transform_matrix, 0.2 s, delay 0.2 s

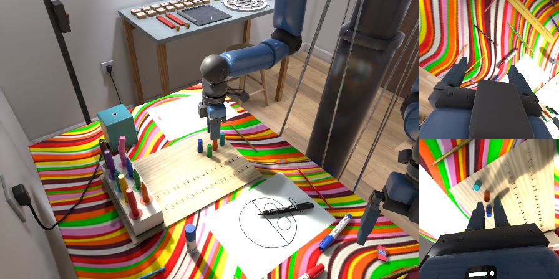R 344 -248 85, 0 0 -100, 56 83 0, 23. L 506 281 234, 34 9 -94, 26 -97 0, 94. Base. Camera 905 205 711, -57 -47 -67, -64 77 0
right matrix: -0.826 0.564 0.002 0.344 0.564 0.826 -0.004 -0.248 -0.004 -0.002 -1.000 0.085; gripper: 0.023
left matrix: 0.905 0.261 0.336 0.506 0.245 -0.965 0.089 0.281 0.348 0.002 -0.938 0.234; gripper: 0.094
base: 0.000 0.000 0.000

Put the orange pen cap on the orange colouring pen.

right matrix: -0.836 0.549 -0.003 0.335 0.549 0.836 0.002 -0.246 0.004 0.000 -1.000 0.076
left matrix: 0.905 0.261 0.336 0.507 0.245 -0.965 0.089 0.281 0.347 0.001 -0.938 0.233
